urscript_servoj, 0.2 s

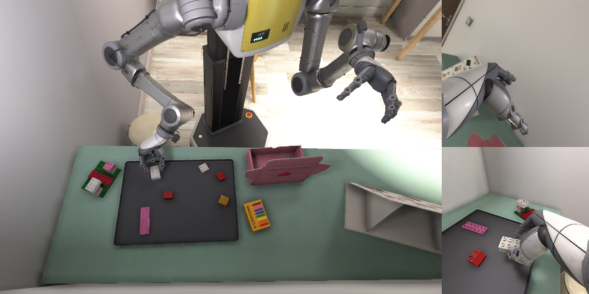R joints -38 43 -11 133 -18 -91 146, 273 -542 65, 49 -17 -86, -33 -94 -1, 13, tips 15 30 134, 18 71 135, 7 47 72, -11 44 63. L joints 20 -7 2 144 -162 81 -113, 525 15 440, 47 -86 -20, -88 -46 -10, 104, tips 9 10 133, 25 -112 135, 6 -113 135, -11 -113 131. Torso joints 778. Base. Camera 677 -520 943, -38 25 -89, 47 88 5
servoj([-0.6591, 0.7449, -0.1913, 2.3146, -0.3088, -1.5856, 2.5556]) # right
rq_move(223) # right
set_thumb([0.015, 0.030, 0.134]) # right
set_index([0.018, 0.071, 0.135]) # right
set_middle([0.007, 0.047, 0.072]) # right
set_ring([-0.011, 0.044, 0.063]) # right
servoj([0.3512, -0.1180, 0.0411, 2.5115, -2.8266, 1.4222, -1.9650]) # left
rq_move(0) # left
set_thumb([0.009, 0.010, 0.133]) # left
set_index([0.025, -0.112, 0.135]) # left
set_middle([0.006, -0.113, 0.135]) # left
set_ring([-0.011, -0.113, 0.131]) # left
set_torso([0.778])
set_base([0.000, 0.000, 0.0000])

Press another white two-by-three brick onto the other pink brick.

servoj([-0.6893, 0.7023, -0.0635, 2.2906, -0.2428, -1.6286, 2.5705]) # right
rq_move(254) # right
set_thumb([0.019, 0.064, 0.120]) # right
set_index([0.022, 0.037, 0.120]) # right
set_middle([0.007, 0.047, 0.069]) # right
set_ring([-0.011, 0.045, 0.061]) # right
servoj([0.3541, -0.1187, 0.0420, 2.5117, -2.8277, 1.4251, -1.9645]) # left
set_base([0.000, 0.000, 0.0003])
